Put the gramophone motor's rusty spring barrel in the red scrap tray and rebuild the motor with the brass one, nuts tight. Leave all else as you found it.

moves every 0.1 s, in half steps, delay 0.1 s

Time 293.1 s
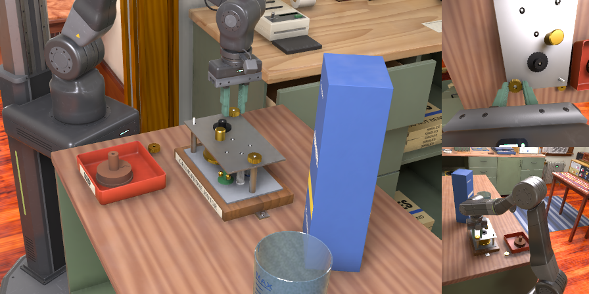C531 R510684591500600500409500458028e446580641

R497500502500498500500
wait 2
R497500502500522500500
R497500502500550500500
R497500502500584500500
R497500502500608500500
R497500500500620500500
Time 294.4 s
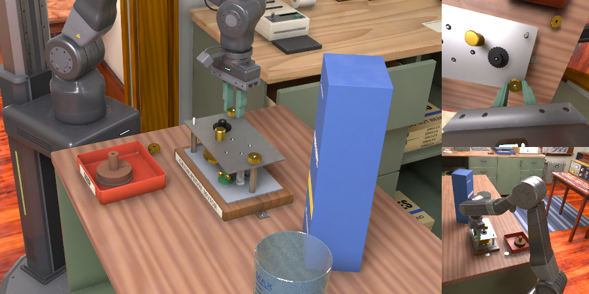C531 R511684591501600499441501581028e446580641

R494498502500624500500
R495498504500624500500
R495498504502626499500
R498500504502626499500
R498500504502622499500
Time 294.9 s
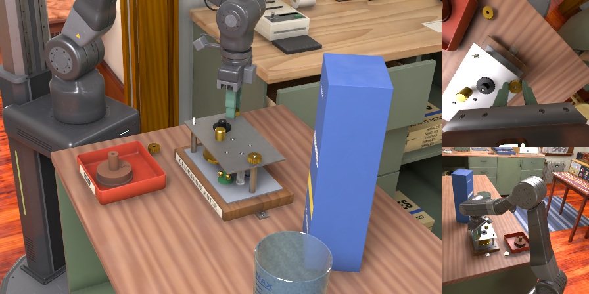C531 R510684591500600500544500590028e446580641

R498498501500624500500
R498498501500624500500
R498498501500626500500
R497498500502624499500
R497498500500624500500
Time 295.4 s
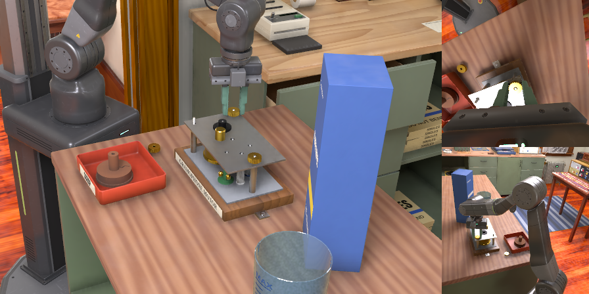C531 R510684592500600500600500504028e446580641

R496498498500626500500
R496498501500622500500
R494500502500624500500
R494500502500620500500
R494500502500596500500
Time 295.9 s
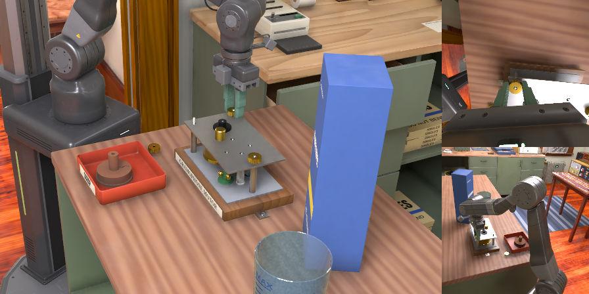C531 R511684591501600500551500414028e446580641

R495498504501570502500
R495498504501542502500
R497498502500524500500
hold
hold
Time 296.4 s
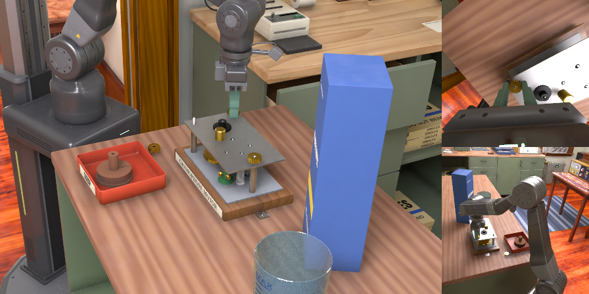C531 R510684591500600500502500400027e446580641

hold
R498498504500516500500
R498498504500526500500
R495498504500528500500
R495498504500524500500
